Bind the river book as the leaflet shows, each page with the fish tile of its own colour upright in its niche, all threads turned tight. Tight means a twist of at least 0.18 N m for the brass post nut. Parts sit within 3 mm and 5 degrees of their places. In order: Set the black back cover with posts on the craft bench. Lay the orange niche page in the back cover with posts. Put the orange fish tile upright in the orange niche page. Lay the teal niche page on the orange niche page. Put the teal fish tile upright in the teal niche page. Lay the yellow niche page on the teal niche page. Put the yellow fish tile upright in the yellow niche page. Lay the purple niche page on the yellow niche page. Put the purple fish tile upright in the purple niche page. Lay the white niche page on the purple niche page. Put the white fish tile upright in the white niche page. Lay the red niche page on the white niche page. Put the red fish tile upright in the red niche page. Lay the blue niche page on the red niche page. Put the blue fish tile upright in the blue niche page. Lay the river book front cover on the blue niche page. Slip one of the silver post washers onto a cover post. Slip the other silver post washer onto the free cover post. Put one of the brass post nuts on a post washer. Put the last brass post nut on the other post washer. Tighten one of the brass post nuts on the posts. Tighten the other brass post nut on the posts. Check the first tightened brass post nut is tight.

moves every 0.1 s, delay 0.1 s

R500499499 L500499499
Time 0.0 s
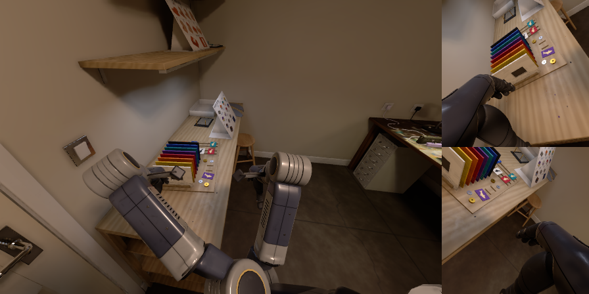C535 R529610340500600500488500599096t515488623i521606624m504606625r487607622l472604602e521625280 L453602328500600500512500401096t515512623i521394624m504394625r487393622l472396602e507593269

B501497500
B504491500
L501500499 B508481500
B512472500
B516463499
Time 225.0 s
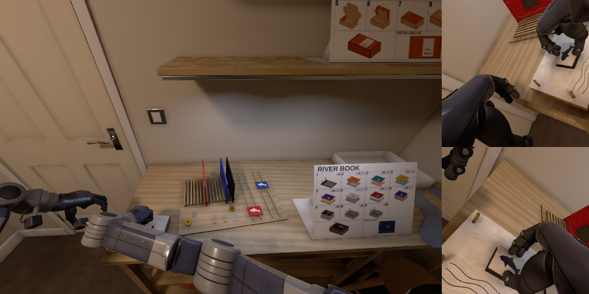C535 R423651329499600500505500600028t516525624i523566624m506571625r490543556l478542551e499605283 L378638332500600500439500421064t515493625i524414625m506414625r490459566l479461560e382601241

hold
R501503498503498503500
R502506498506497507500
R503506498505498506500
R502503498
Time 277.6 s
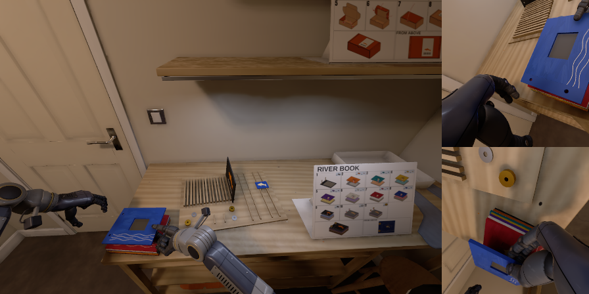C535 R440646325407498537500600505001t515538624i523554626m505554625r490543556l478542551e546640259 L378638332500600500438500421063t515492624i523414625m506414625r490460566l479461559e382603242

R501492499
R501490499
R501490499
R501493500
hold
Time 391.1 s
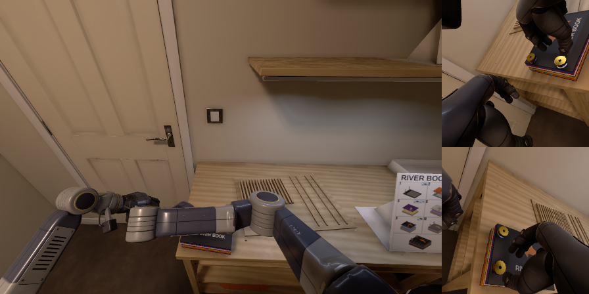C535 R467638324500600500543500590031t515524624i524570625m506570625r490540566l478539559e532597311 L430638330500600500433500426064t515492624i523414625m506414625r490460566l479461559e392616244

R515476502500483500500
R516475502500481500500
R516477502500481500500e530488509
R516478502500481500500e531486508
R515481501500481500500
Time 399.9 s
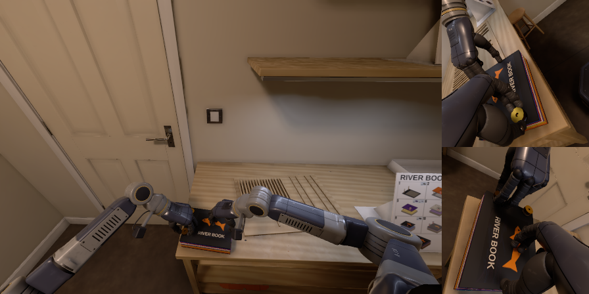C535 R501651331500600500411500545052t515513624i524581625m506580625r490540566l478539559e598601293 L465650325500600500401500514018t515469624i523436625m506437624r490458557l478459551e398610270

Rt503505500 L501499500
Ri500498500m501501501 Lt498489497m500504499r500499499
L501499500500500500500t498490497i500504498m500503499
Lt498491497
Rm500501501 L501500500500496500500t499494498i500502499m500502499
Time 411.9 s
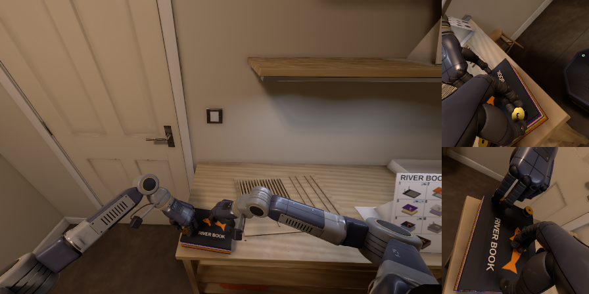C535 R501651331500600500411500546052t515513625i524580625m506580625r490540566l478539559e598601293 L465650325500600500403500524018t516469624i524435625m506436624r490457556l478458551e397605273

Rt500499500 Lt500487497i499505499m500504499
L501500499500488500500t500494498i500503499m500502499
L501501499500466500500t500501500i501500500m500501500e489512472
L501501499500451500500t501502500i500498500m500498500
L500500499500447500500t501502500i499497500m500497500
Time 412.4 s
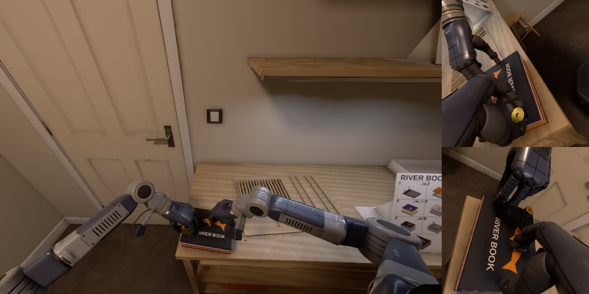C535 R501651331500600500411499546052t515513624i524580625m506580625r490540566l478539559e598601293 L465650325499600500402499480021t514471624i524435625m506435625r490457556l478458551e393610263

L501500500500448500500
Rt501500500 L501500500501448500500i500499500
L501499500501448500500t501501500
L501499500500447500500t500502500r500501502l500501503
Rm500502502 L501499501500446501500t500500501i500501500m500501501r500502510l501503509
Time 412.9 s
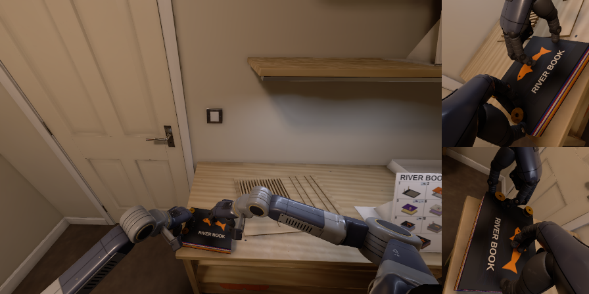C535 R501651331500600500411499546052t515513624i524580625m506580625r490540566l478539559e598601293 L466650325501600499463500407025t515473624i524433625m506433624r490458557l478458551e402624250

L500500501500445501500t500495499m500501500r500502509l501502508
L500501500500445501500t501487497i499505499m500504499r500501504l501501503e543516522
L500501499500445502500t500499500i500503500m500503500r500500502l500500502
L500500500500462502500t501493499m500502500r499500500l500500501
Ri500499500 L500501500500504501500t502485496i499504499m500505498r500500498l500500498e497499499
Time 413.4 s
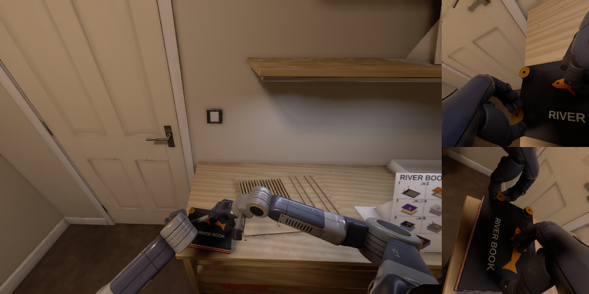C535 R501651331499600501411499546052t515513624i524580625m506580625r490540566l478539559e598601293 L466650325500600501553500415021t514471624i524436625m506435625r490460565l479461559e422632260

Rt500501501 L499501500499540501500t503479493i499507497m500508496e473497476
Rm500502501 L498500499500553500500t503482494i499506498m500507497r500500497e464492471
L499500500500555500500t501483495i499508498m500507498r500500497l501499498
L500500500500555500500t500482495l501499498
L500500500500555500500r500500497l501499498
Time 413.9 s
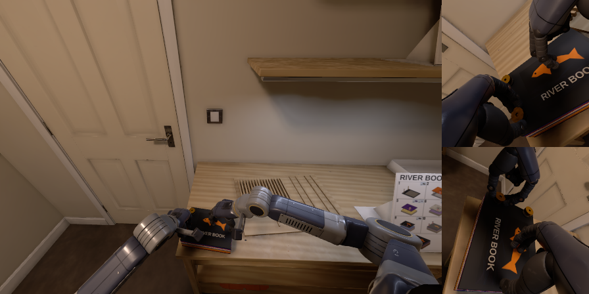C535 R501651332500600501411499546051t515513625i524579625m506580626r490540566l478539559e598601294 L466650325499600500467499406018t516469624i523436625m506436624r490460561l479460555e404626250

L500500500500554500500t499484495i499507498r500499497l500500498
Rt500501500 L500500500500553499500t499488496i499505499m500505498l500500498
L500500500500553499500t499491497i500504499m500504499r500499498l500500498
L500500501500553499500t499493498i500503499m500503499r500499498l500499498
Rt500501499 L501500501499553499500
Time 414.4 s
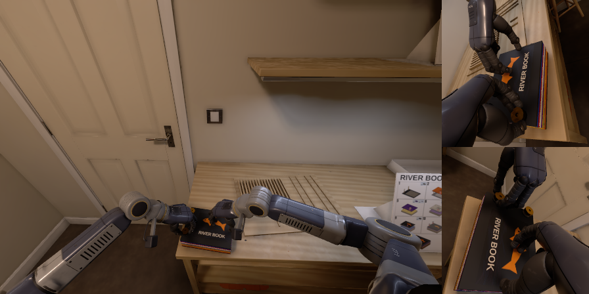C535 R501651331500600500411500546051t515513625i524579625m506580625r490540566l478539559e598601293 L465650325499600500403499478018t515469624i524435625m506436625r490459557l479459552e393609263

L501499501500548499500r499499499
L501499500500529499500t499491498r499499499l500499499
Ri500501500 L501499500500510500500t499490497i499504499m500504499
Rt500502500 Lr500499499
Lm500503499
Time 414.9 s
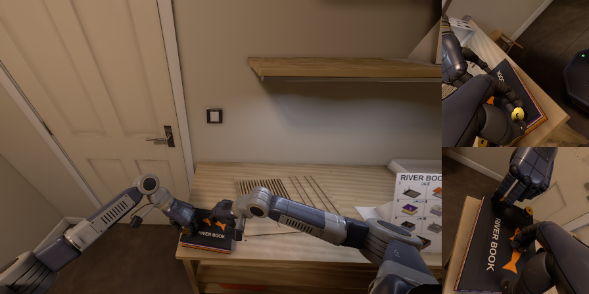C535 R501651331499600501411499546052t515513624i524579625m506580625r490540566l478539559e598601293 L465650325500600500403500524018t515469624i524435625m506436625r490457556l478458551e396605274

L501500499500495500500t499494498i499503499m500502499
Rt500503501 L501500499500475500500t500498500i500501500m500501500e490507480
L501500500500455500500t500501500i500499500m500499500
L500500499500448500500t501502500i500497500m500497500
L500501499500448500500i500496500m500497500
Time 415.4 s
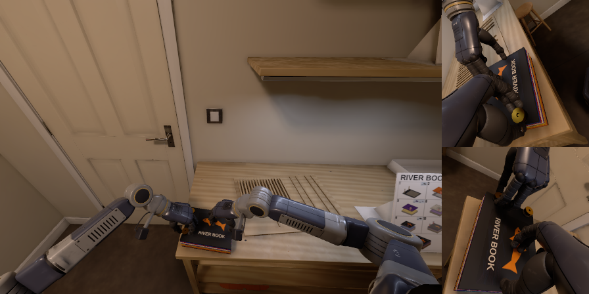C535 R501651331499600501411499546051t515514624i524580625m506580625r490540566l478539559e598601293 L466650325500600500405499468022t514472624i524435625m506435625r490457556l478458551e392610261

L501500500500448501500t501501500i500498500
L501500500500448501500t500502500i501500500r500501501l500500501
L501499500501447500500i500501500r500502504l500501501
L501499500501446500500t500497500i500502500m500503500r500503510l501503509
Rm501501501 L500500500500446501500t500499500m500501500
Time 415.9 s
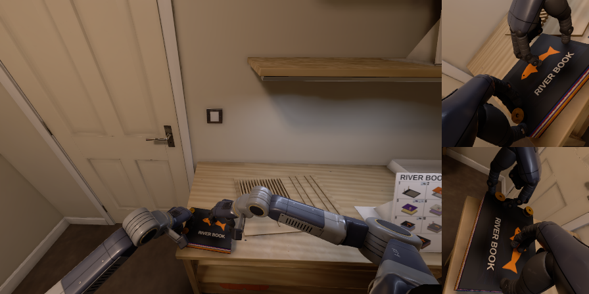C535 R501651331500600500411499546051t515514625i524580625m506581625r490540566l478539559e598601293 L466650326501600500475500403025t515473624i524433625m506433625r490459560l478459553e403625251

L500501500500445501500t501494499m500502500r500500506l501501506
L500501500500445501500t502487497i499504499m500504498r500499499l500500499e543511528
Rt500502500m500500501 L500501499499450501500t503480494i499508498m500508497r500500497l501500497
L500501500499487502500t502480494m499509497r500500497
L499501500500529502500t503480493i499507498m499510496r500500497l501499498e480499483
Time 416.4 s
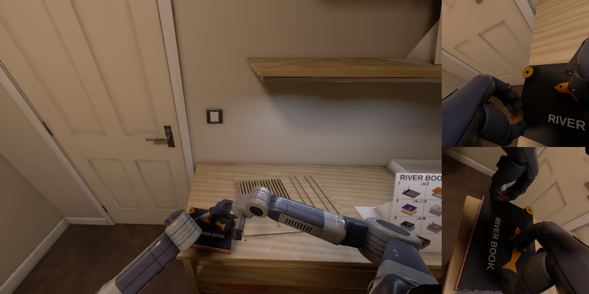C535 R501651331499600500411499546051t515514625i524580625m507581625r490540566l478539559e597601293 L466650325500600500550500413017t515468624i524438624m506435625r490460563l479461556e421631260

L498500500500550501500t502482494r500500497l500500498
L498500500500555500500i499505499m500508497l500500498e458485477
L499500500500555500500t499484495r500500497l500500498
L499501500500555500500t499485495i499505499m500507498l500499498
Rt500502500 L499501500499555500500t499486496i499504499m500506498r500499497l500499498
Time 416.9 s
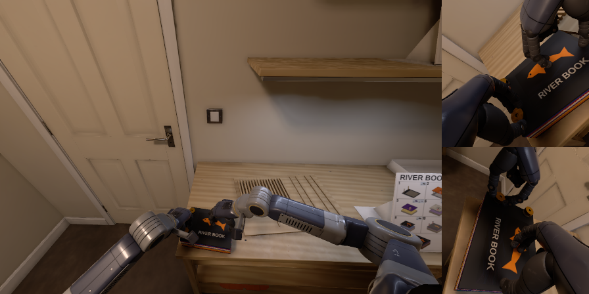C535 R501651332500600501411499546051t515514624i524580625m506580625r490540566l478539559e598601294 L466650326499600500455500411017t516469624i523438625m505436624r490460559l479460553e400622252

L499501500499553500500t498488496i500503499m501505498l500499498
Rm500499500 L499501501500552499500t498490497i500503499
L499500501500553499500t498491497i500502499m501504498r500499499l500499499
L500500501500554499500t498490497
L501500501500554499500t498489497i499503499m500506498r499498499
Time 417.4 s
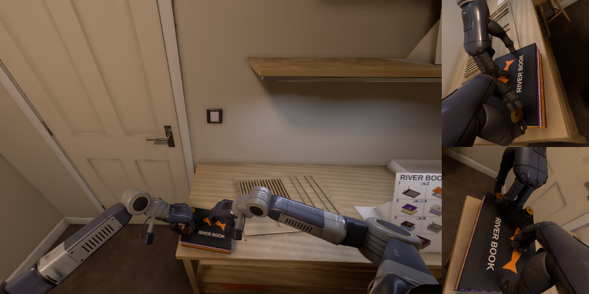C535 R501651331500600500411500546051t515513624i524580625m506580625r490540566l478539559e598601293 L465650325499600500401499489018t516469624i524437624m507435624r490459557l478459551e392606266

L501499501500539499500t498487496i499504499m499507498
L501499501500517499500t499485495i499505499m499508498
hold
L501499500m500507498
Ri500499501m501499501 Lt498488497i499504499m500506498
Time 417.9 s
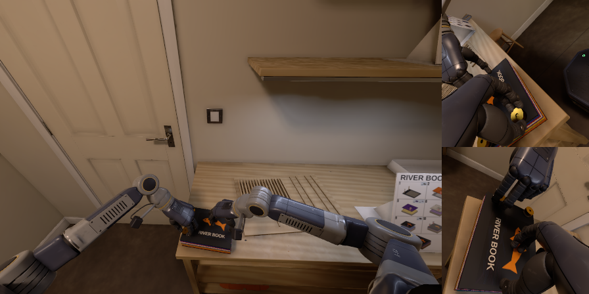C535 R501651331500600500411500546051t515513624i524580625m506580625r490540566l478539559e598601293 L465650326500600500403500523017t516469624i524437625m506436625r490457556l478458551e396604274

L501500500500486500500t499494499i500502500m500503499e494502490
L501500501500466500500t500501500i500499500m500499500
Rt499503500 L501500501500454500500t501501500i500498500m500498500
L500500500500451500500t501502500i500497500m500498500
L501500499500451500500m500498500
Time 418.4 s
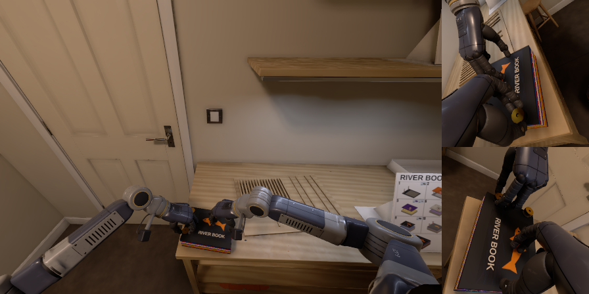C535 R501651331499600501411499546051t515513624i524580626m507580626r490540566l478539559e598601293 L465650326500600500407500462022t515471624i524435625m506434625r490457556l478458551e391609261

Ri500500499 L501500499500451500500
L501500500500451500500
L501500500500451500500t499498500m500501500r500502506l501502505
Rt499503500 L501500500500451501500t499497499r500502510l501502508
L500500500500451501500t500490498i499503500m500504499r500502507l501502506
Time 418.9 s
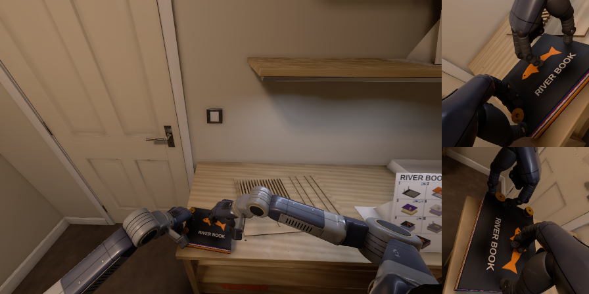C535 R501651331499600501411499546051t515513624i524580625m507580625r490540566l478539559e598601293 L466650326501600500475500403023t515472624i524434625m506434625r490459561l479460555e402624252

Rm500500501 L500501500500450501500t502482495i499507498m500507497r500500501l500500501e540520517
L500501500499451501500t502479493i499509497m500509496r500500497l501500497
Rt499503500 L500501500499480501500i499507498
L500501500499520501500t504480493i499507498m500508497r500500497l501499498e484495491
L499501500500543501500r500499497l500500498
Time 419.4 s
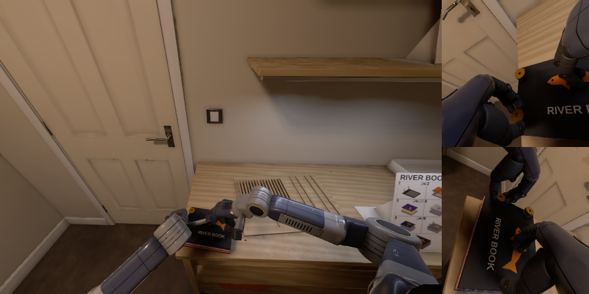C535 R501651331499600501411499546051t515514624i524580625m506580625r490540566l478539559e597601293 L466650326501600500518500402017t514469624i523437624m506436624r490460561l479460555e412629256

L499501499500549501500t503481494l500500498e459478487
L499501500500550501500t501482494i499506498r500499497l500500498
L500501500499551500500t501483495m500507498l500499498
L500501500499550500500t501484495i499505499r500499498
L500501500500549500500t501485495m500506498r500499498l500499499
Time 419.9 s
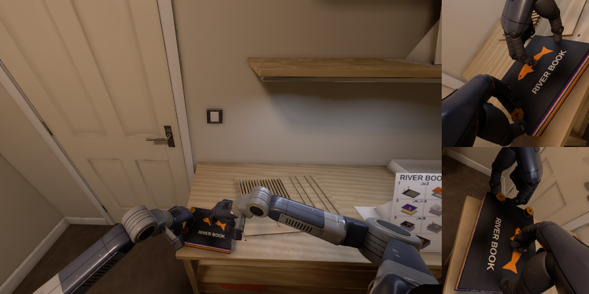C535 R501651332499600501411499546051t515514624i524580625m506580625r490540566l478539559e598601293 L466650326499600500432499427017t516469624i523437624m506436624r490458557l478460552e393613255

Rm501500500 L500500500500549499500t500486496l500499499
L500500500499550499500t500487496i499505499m500505498r500499499
L500501500499550500500
Rt499504500 L501500500500549500500t499488497i499504499
Rm500500501 L501500500500535499500t499489497
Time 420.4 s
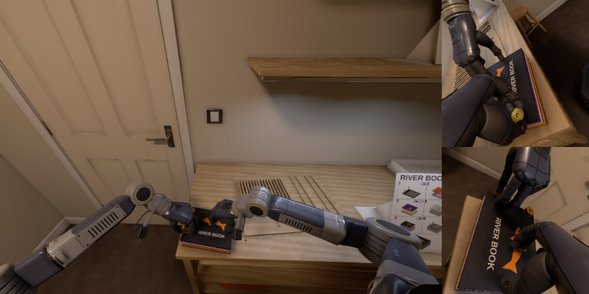C535 R501651331500600500411500546051t515514624i524580625m507580625r490540566l478539559e598601293 L465650326499600500401499511018t516469624i523437625m506436624r490457556l478459551e393602272

Ri500500501 Lm500504499
L501500499500503500500t499489497i500503499
Lt499490497m500503499
Lt499491497i500502499m500503499
Ri500501500 L501501500499484501500t499496499i500501500m500501500
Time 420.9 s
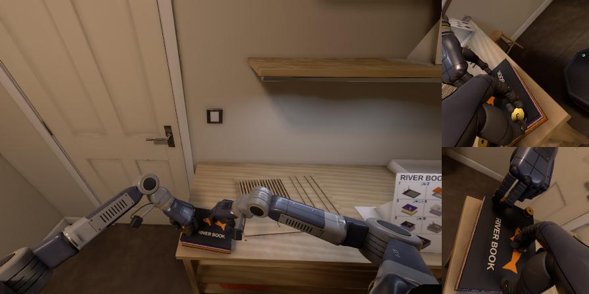C535 R501651331499600500411499546051t515514624i524579626m506580625r490540566l478539559e598601293 L466650326500600501403500524018t516469624i524437625m506436625r490457556l478459551e395602275

L501501500499464501500t501500500i499500500m500499500e487509473
L500501499500452500500t501501500i499498500m500498500
L500500499500450500500t501502500i499497500m500497500
L500500500500451500500i500498500
Rt499503500 L501500500500452500500t500501500m500499500
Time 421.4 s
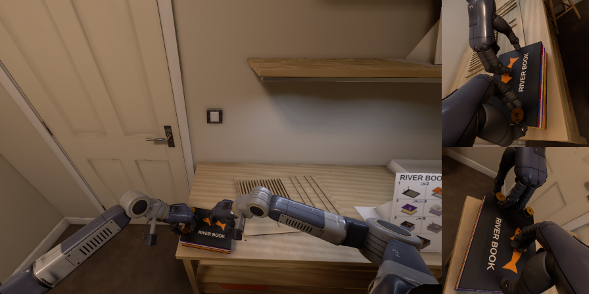C535 R501651331499600500411499546051t515514624i523580626m506580625r490540566l478539559e598601293 L465650326499600499417499445024t515472624i523434625m506433625r490457556l478459551e390609258

L502500500501451500500t500502500r500501502l500501501
L501500500500450501500t500499500i501499500r500501506l500501505
Ri501501500 L500500500500450501500r500502510l501502508
L500500500500449501500t500492499i500502500m500502500r500501507l501501506
L500500500500449501500t501485496i499506499m500506498r500500501l501500501e543524517
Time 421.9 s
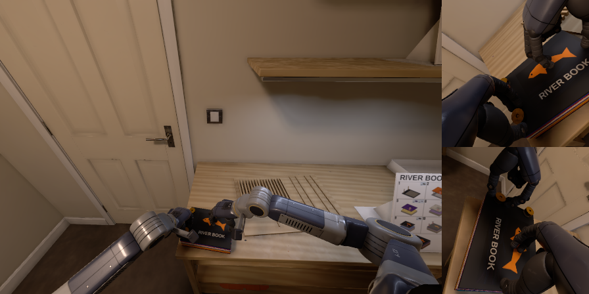C535 R501651331499600500411499546051t515514624i524580625m506580625r490540566l478539559e598601293 L466650326501600500495500400024t515472624i524433625m506433625r490459565l479461558e405625255

Rm500499501 L500501499500450501500t502479493i499510498m500509497r500500497l501500498
L500501499500476501500
L500501500499517501500t503480494i499508498m500508498r500500497l500500498e486495494
L499501500499542501500m500509497r500500497l500500498
Rm501499500 L498500500500550501500t503481494i499506498l500500498e458478484
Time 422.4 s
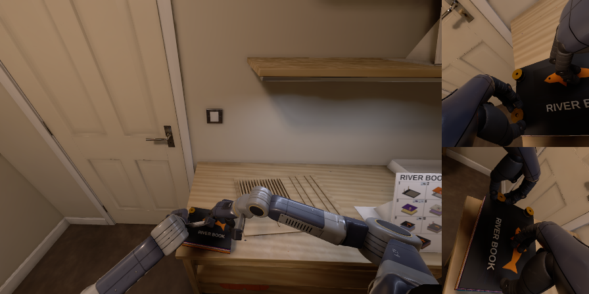C535 R501651332499600501411499546051t515514624i524580626m506580625r490540566l478539559e598601293 L466650326500600500507500400017t515468624i524437625m506435624r490459561l479460555e408627256

Rt500503500i499500500m501499500 L499501500500551500500t502483494i499505498m500507497r500500497l500499498
L500501500499551500500t501486495i499504498m500505498l500499498
L500501499499551500500t500488496i499503499m500504499r500499497l500499498
L500501500500550500500t499489497l500499498
L500500500500548499500t500486496i499505499m500506498
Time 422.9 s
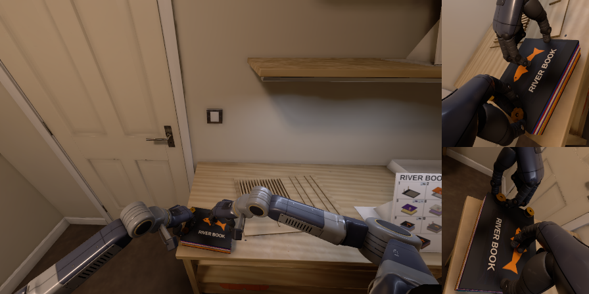C535 R501651331500600500411499546051t514514624i524580625m506579625r490540566l478539559e598601293 L466650326499600500423499437018t516468624i523436624m506435625r490459557l478459552e390609258

L500500500499548499500t500485495m500507497r499499499l500499499
Rt501503500i499499500 L500500501499549499500t500484495i499506498
Rm500500501 L501500501500550499500t499485496m500507498r499498499
L501499500500540499500
Rm500501501 L501499500500521500500
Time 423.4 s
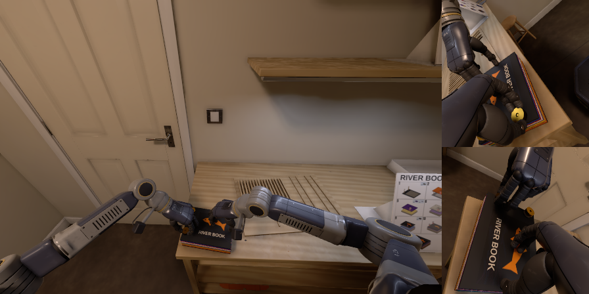C535 R501651331499600500411499545051t514513624i523580625m506579625r490540566l478539559e598601293 L466650326500600500402500518017t516468624i523437624m506436625r490457556l478458551e394601274

Lt499486495i500505499m500506498
Lt498488496i500504499m500505498
Rt502503500 Lt498490497i500503500m500504499
L501500500500490500500t499494498i499502499m500502499
Ri500499500m500502501 L501501500500470500500t500499500i499500500m500501500e487506477
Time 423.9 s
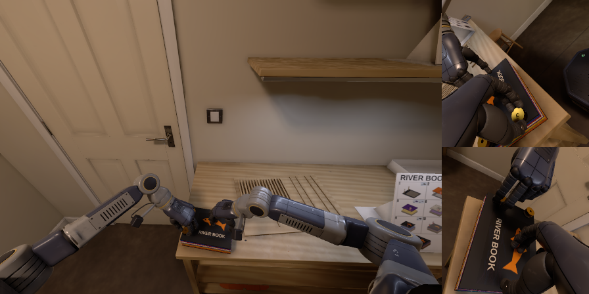C535 R501651331499600500411499545051t514514624i523580625m506579625r490540566l478539559e598601293 L466650326500600500402500518018t515469624i524437625m506435625r490457556l478458551e394601274

L501501500500455500500t501501500i500499500m500499500
L500500500500451500500t501502500i500497500m500497500
Rt502503500 L500500499500452500500t501502500i500497500m500497500
Ri501499500 L501500499500454500500m500499500
L502500499500454500500i500500499
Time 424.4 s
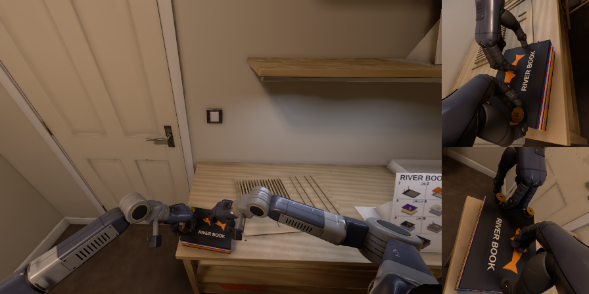C535 R501651331499600500411499545051t515514624i523580625m506579625r490540566l478539559e598601293 L466650326500600500423500436024t516472624i524433625m506432625r490457556l478458551e389607258

Rm500502501 L501500499500452500500t500502500i500501500r500502504l500501503
L500500500500450500500t499498500i500502501m500504500r501503510l501503509
Ri500499500 L500500501500450501500
L500500500500450501500t499499500i500500501m500500501
Rt502503501 L500500500500449501500t500493498i500501499m500501499l500500501e545522522
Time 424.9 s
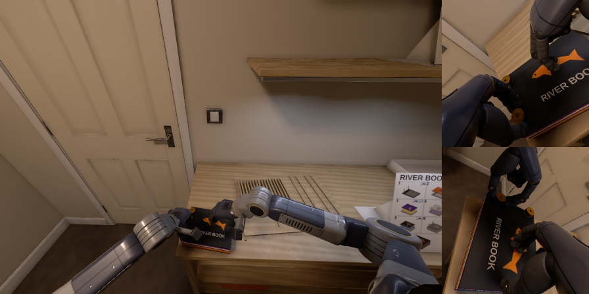C535 R501651331499600501411499545051t515514624i524580625m507580625r490540566l478539559e598601293 L466650326501600500505500400022t515472625i524435626m506435625r491460565l479461559e405624257

L500501499499458501500t501486496i499505498m500505497r500500498l500500498
Rm499502501 L500502499499496501500t502481494i499507497m500508496r500500497l501500497
L499501500499532501500t503482494i499507498e472489486
Rt502502500 L499501499500548501500t503482494i499507498m499508497r500500497l501499497
L499501499500551501500t502481494i499507498r499500497e457472487
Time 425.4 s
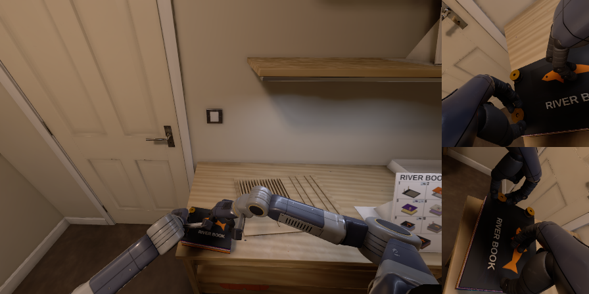C535 R501651331500600500411500545050t514515625i524579625m506580625r490540566l478539559e598601294 L466650326500600500497500400017t515469623i524436624m506436624r491460562l479461556e404623256

Rt503502500i500501500m500502501 L500500500500551500500i499508498l500500498
Rt503502500 L500501500499550500500r500500497l500500498
L500501500499548500500
L500500500500547499500t500484495i499507498m501507498r500499497l500499498
L500500501500547499500
